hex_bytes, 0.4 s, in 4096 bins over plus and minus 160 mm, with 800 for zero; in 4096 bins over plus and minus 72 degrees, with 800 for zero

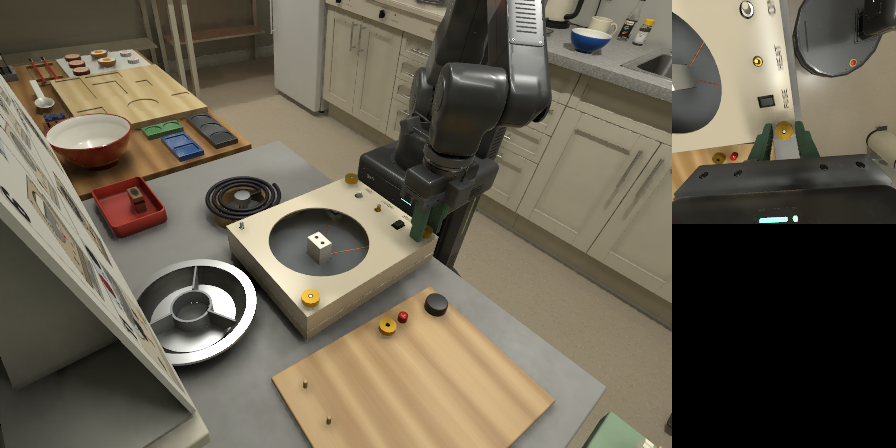R 178 412 485, 0 100 0, 81 0 58, 31. Base. Camera 1345, 5 65 76, 100 -8 0

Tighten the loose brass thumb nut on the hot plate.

80280380380380028BB78800800800
